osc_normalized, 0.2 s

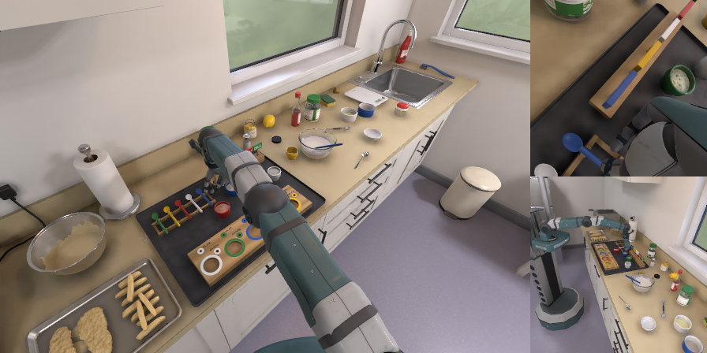R 668 362 49, -35 49 -80, 50 -62 -60, 4, tips 15 33 124, 16 61 125, 6 44 74. Base. Head -2 44. Camera 22 171 752, 71 -2 -70, -3 -100 0

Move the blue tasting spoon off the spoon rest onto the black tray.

[-0.028, 0.028, -0.053, -0.003, -0.002, 0.055, 0.91, 0.000, 0.000, 0.000, 0.000, 0.000, 0.000, 0.000, 0.000, 0.000, 0.000, 0.000, 0.000, 0.000, 0.000]
